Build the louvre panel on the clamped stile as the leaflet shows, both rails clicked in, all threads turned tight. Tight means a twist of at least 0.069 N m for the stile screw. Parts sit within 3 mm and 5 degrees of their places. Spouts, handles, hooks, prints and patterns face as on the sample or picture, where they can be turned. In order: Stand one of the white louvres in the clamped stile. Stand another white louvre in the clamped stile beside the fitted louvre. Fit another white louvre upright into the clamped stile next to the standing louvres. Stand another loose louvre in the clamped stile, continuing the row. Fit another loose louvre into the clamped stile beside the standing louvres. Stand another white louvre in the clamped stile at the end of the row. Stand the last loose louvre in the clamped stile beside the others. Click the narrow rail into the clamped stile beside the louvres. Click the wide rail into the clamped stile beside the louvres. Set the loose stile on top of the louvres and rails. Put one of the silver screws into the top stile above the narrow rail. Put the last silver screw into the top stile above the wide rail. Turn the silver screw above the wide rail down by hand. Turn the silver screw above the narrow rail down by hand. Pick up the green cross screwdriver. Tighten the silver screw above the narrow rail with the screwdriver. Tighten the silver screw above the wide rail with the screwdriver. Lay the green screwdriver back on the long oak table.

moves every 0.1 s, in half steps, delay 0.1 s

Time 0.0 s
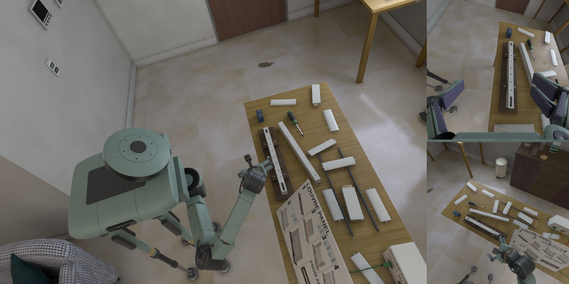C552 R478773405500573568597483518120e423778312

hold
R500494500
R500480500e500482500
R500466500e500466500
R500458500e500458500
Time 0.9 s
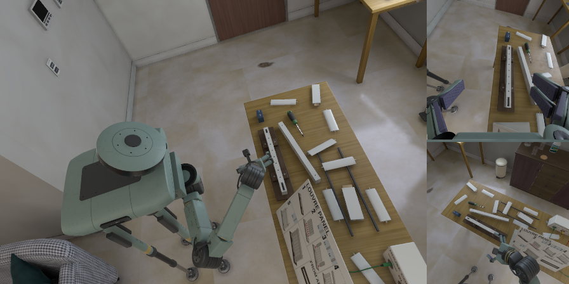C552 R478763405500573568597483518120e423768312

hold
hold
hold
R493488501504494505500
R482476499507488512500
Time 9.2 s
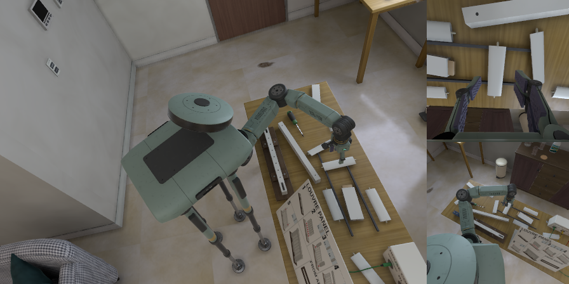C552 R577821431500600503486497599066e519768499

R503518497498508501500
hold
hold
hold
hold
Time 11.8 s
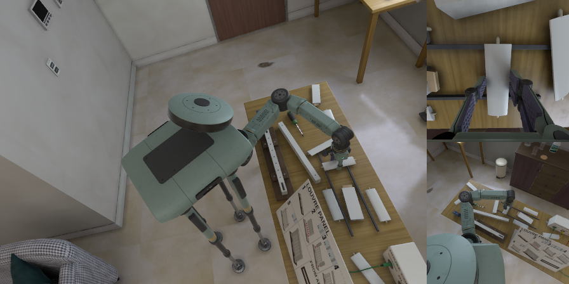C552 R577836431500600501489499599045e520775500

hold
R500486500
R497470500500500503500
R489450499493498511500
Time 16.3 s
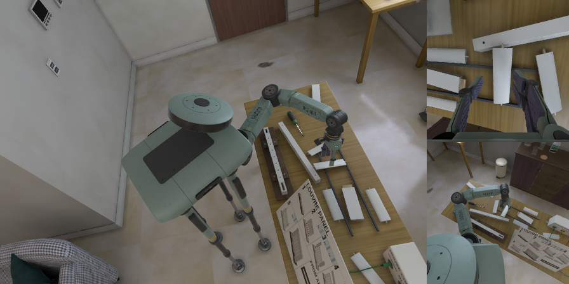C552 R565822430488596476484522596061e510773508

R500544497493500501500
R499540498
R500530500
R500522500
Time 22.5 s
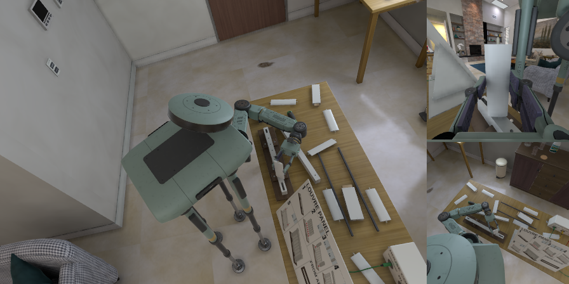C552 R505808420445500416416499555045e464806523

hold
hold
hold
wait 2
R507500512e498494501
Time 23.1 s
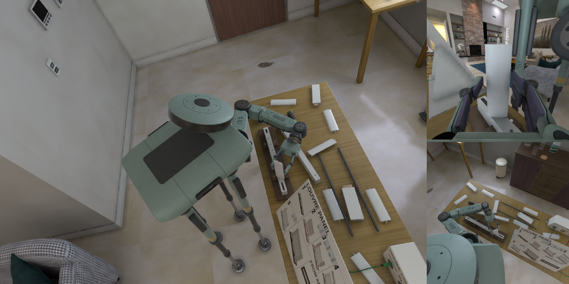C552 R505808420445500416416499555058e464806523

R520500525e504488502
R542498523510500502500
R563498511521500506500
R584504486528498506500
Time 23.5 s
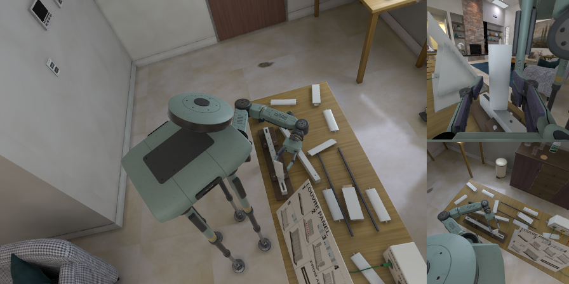C552 R511808424445504416416495555058e471801523

R594510463532498505500e604442486
R594512450534496504500e608436475
R594514445535494502500
R593518443538492500500
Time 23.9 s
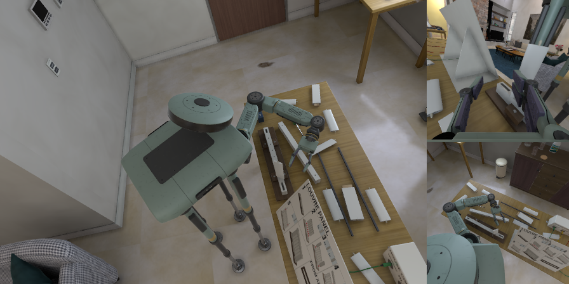C552 R529810417446519418416481551058e489792520

R590520443542492497505e594424447
R592518442543490493500e588412437
R593518443544488490500e580414428
R593520443547488488500
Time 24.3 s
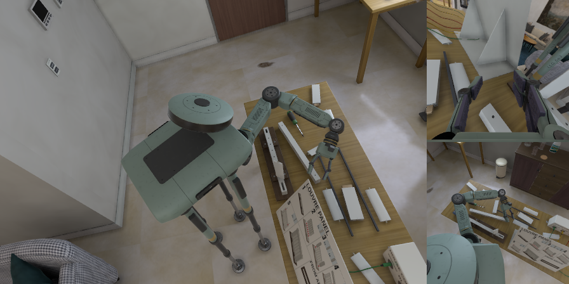C552 R552814404451547427413468537063e515771503

R590520446548486487500
R594520445550486483500
R594520445552486479500e560444393
R594520445551486477500e557468392
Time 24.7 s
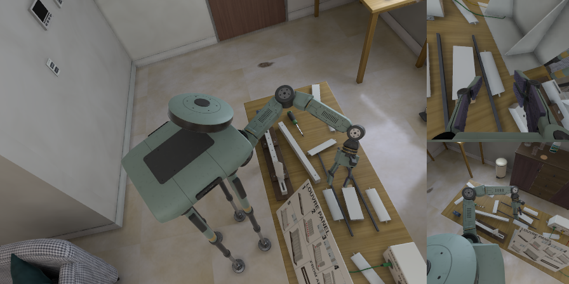C552 R569818393461572442408466520063e526759488

R594518445550486475500e555490389
R593520446547486475500e548498381
R593520446544488475500
R590518446543490473500
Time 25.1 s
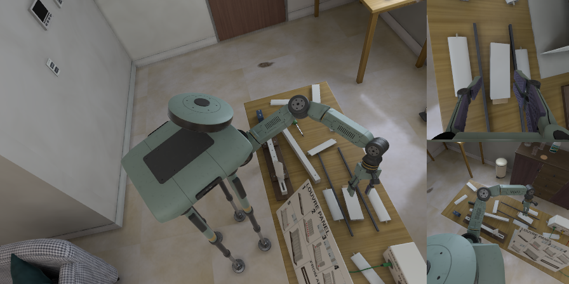C552 R593822380482595474402480498063e541756455

R579516452538490474500
R559516465529492479500
R536514481519496485500
R516508495510498490500
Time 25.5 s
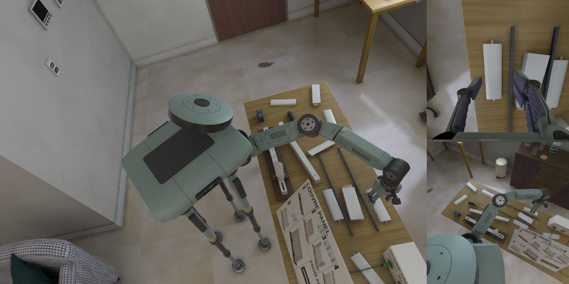C552 R607825370497600497401497490063e543757433

hold
hold
hold
hold
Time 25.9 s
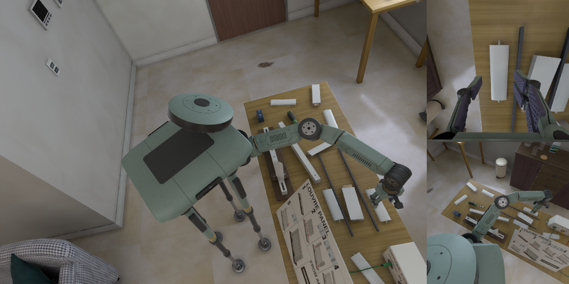C552 R608826370500600500401500489063e543757432

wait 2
R500510500500500500493
R497522500
R496536501
R496546501
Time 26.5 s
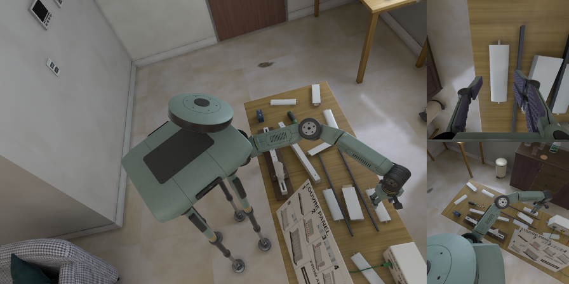C552 R608828370500600500401500489059e544758433

R497542500
R500530500
R499520498
R499516498
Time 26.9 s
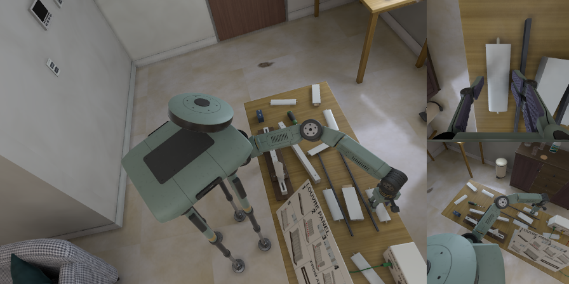C552 R608837370500600500401500489056e545761433

R500510500
hold
hold
R500500500500500500474
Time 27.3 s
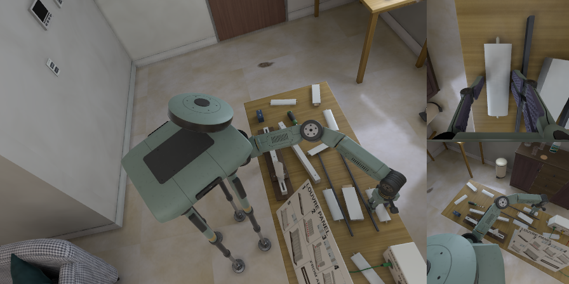C552 R608839370500600500401500489056e545762434

hold
hold
hold
hold
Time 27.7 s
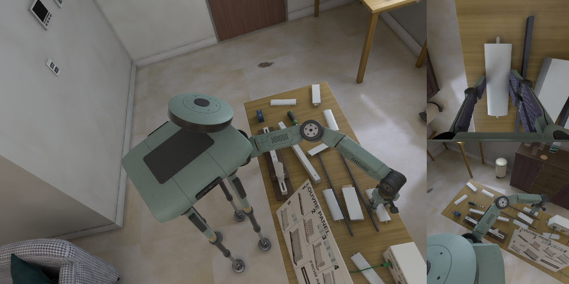C552 R608839370500600500401500489045e545762433

hold
hold
hold
hold
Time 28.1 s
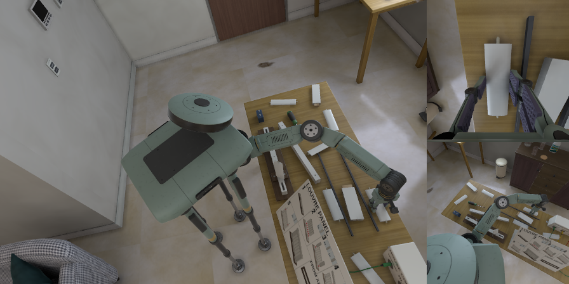C552 R608839370500600500401500489045e545762433

hold
R500486500
R498470501498502501500
R489454512498510510500
R474450529497518518500
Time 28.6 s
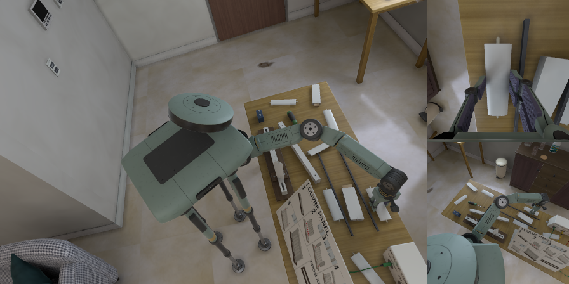C552 R607834370499600499400499491045e545761434

R456456551493526523500
R438468570490530526500e489482578
R429474578487528526500e485482589
R428478576484526525500e480488590
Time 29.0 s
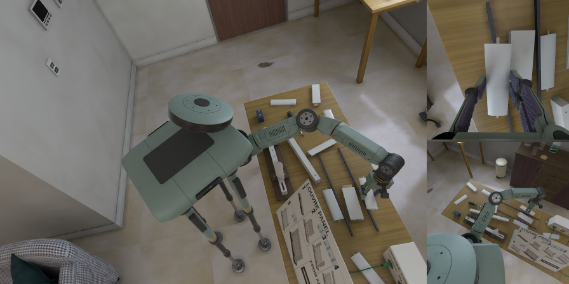C552 R596826382482598495402483511045e543757445

R427478575483524524500
R427478575482522522500
R425476573479522519500
R424476572477520519500
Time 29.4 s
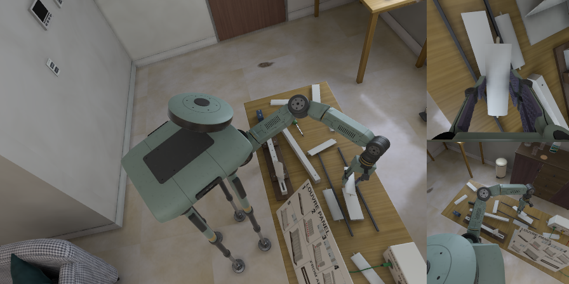C552 R580821399466593487409471531045e537755466

R424474569475518517500
R422472568473518517500e448514588
R419468565468516518500e441520589
R420466560467514516500e437526584
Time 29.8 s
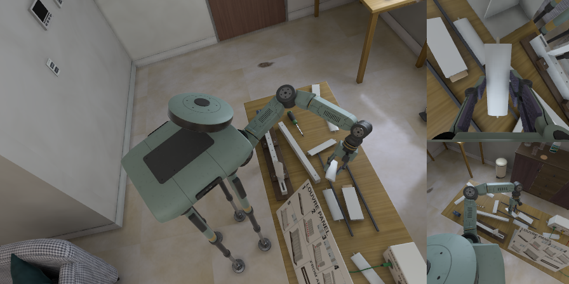C552 R561814415452583473419470551045e523758491

R417466557463512515500e431536584
R415464553459510515500e426544580
R412464550455506518500e416552578
R411464543454502519500
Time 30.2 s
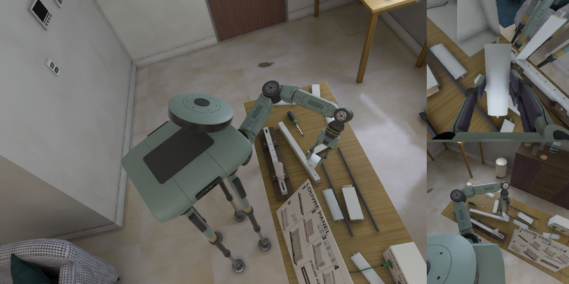C552 R543806427441566453426480564045e506766509

R408466536451498519500
R405470528448494519500e394584560
R404480521447490520500e390588548
R405492513449488523500e386598533
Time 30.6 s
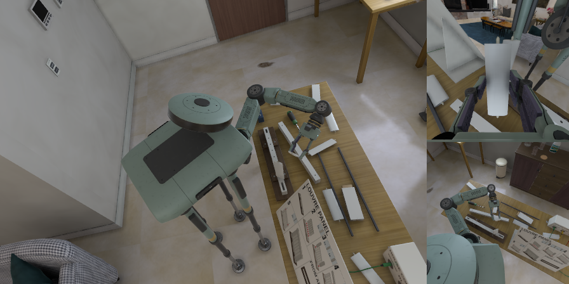C552 R525800433438541433425493566045e489779519

R412506502455484524500e386600518
R421516492460482524500e383592507
R443518484469486519500e415570497
R469516484482492512500
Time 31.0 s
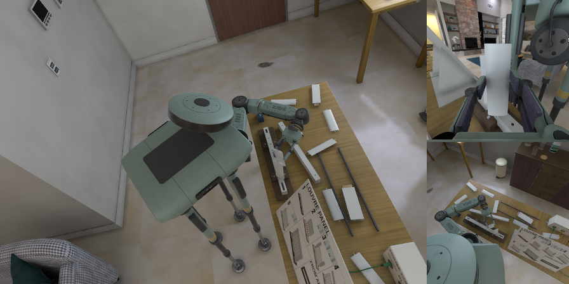C552 R506802432444504417417500556045e460802524

R486510489492496506500
hold
hold
hold
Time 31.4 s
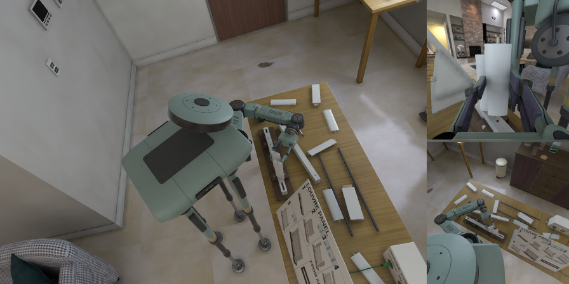C552 R504803431445500416416500555045e457805523

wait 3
R500504500
R500506500
R501508502
R501510502
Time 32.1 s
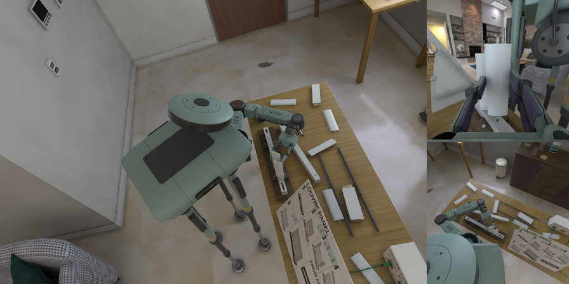C552 R504804431445500416416500555045e457806523

R500510500
R500510500
R500510500
R500510500
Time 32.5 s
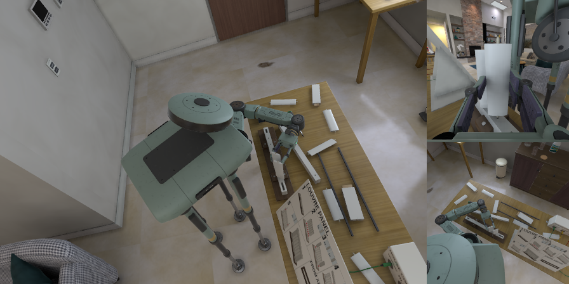C552 R504806431445500416416500555045e457807523

R500508500
R500508500
R500506500
hold
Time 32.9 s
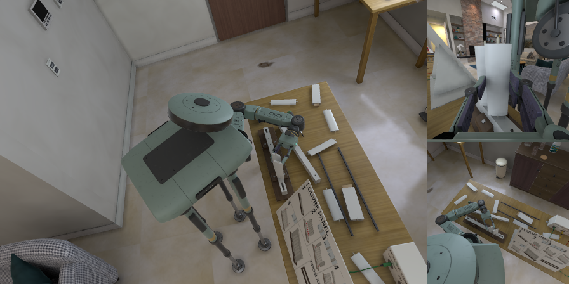C552 R504808431445500416416500555045e457808523

hold
R500500500500502500513
hold
hold
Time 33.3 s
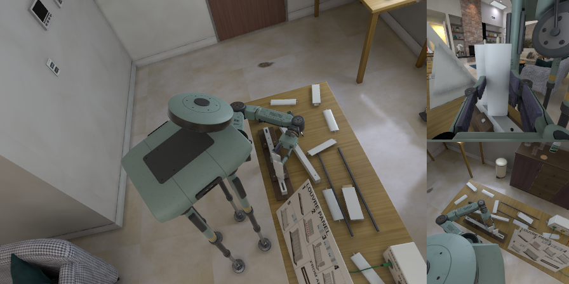C552 R504808431444500417417500556046e457808523

hold
hold
hold
hold
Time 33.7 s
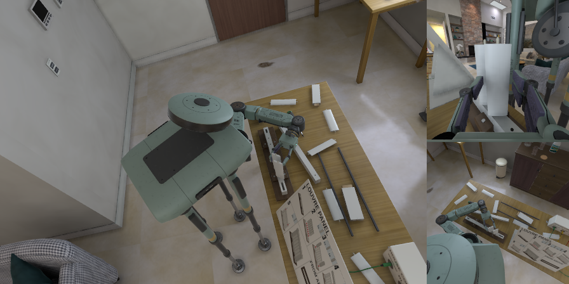C552 R504808431444500417417500556058e457808523

hold
hold
hold
hold
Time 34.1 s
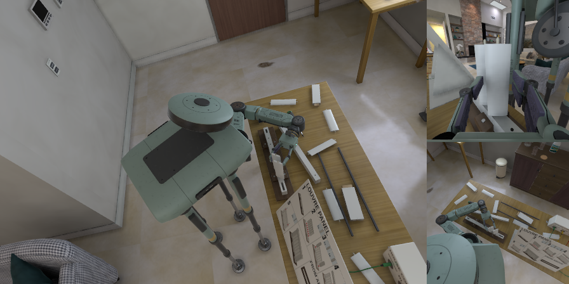C552 R504808431444500417417500556058e457808523

hold
hold
hold
hold
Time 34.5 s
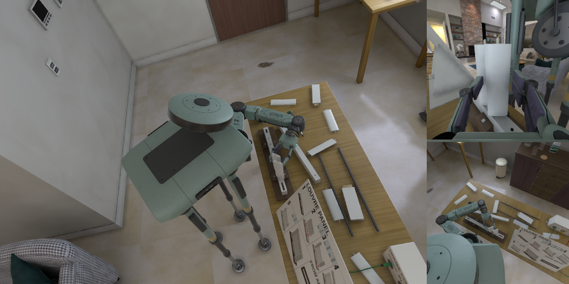C552 R504808431444500417417500556058e457808523

hold
hold
hold
R507500512
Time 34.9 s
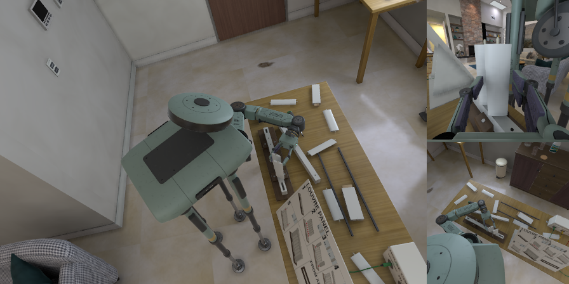C552 R504808431444500417417500556058e457808523

R519500523503500500500
R531500526516500497500e525462508
R541500519530502496500e546432512
R553502496545502495500
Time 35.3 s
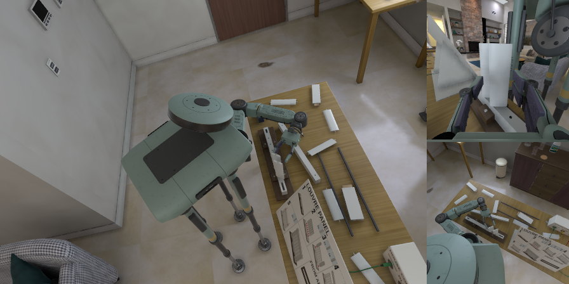C552 R509809435444507417417496556058e460805523

R563506470552500491500
R568508450555494489500
R572508437554490487500e588390478
R572510427550484485500
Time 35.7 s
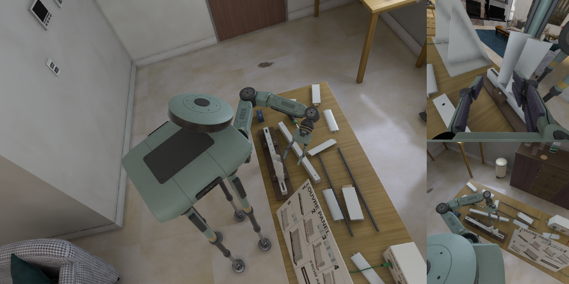C552 R523810428447542426415480549058e477785523

R570510421547482485460
R566508416541478485460e576402444
R562510411536476484460e571412438
R558510409529476485500e570450441
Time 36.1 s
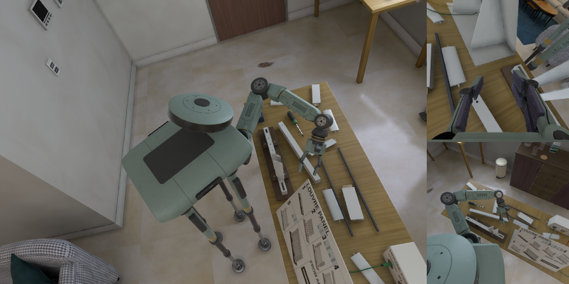C552 R538812410462571440408476530058e497762513

R554510408523476484500e573488447
R553510403519476485460e576504444
R549510404513476484460e569502439
R545510400510478484500e565498434
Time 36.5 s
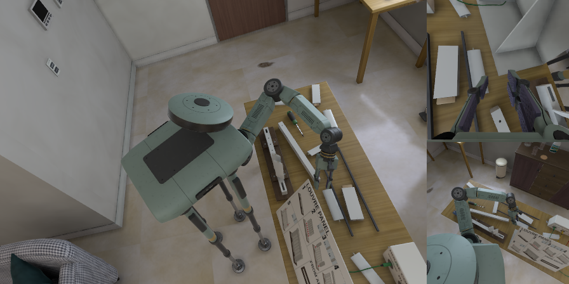C552 R552814387482584449402484508030e517756496

R541512398506478485500e564504430
R539514399503480487500e556496426
R535514400500482487500e551500426
R532516397496484488500e549510424
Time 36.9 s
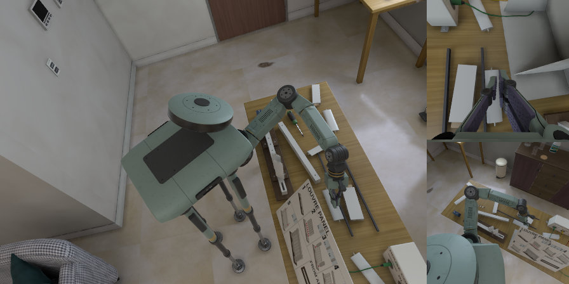C552 R560816367496587451400493495004e528755484

R529518399492486491500e541506426
R528520398490486490500e534500424
R527522396490488490500e531504421
R524524399487492493500
